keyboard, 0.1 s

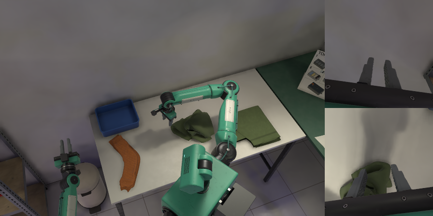R 19 1496 1009, 0 100 -1, -63 0 78, 49. L -490 1263 731, -24 -17 95, -97 8 -23, 22. Base. Camera 1650, -1 80 60, 100 1 0

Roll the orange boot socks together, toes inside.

R> a6 s9 e1 x5
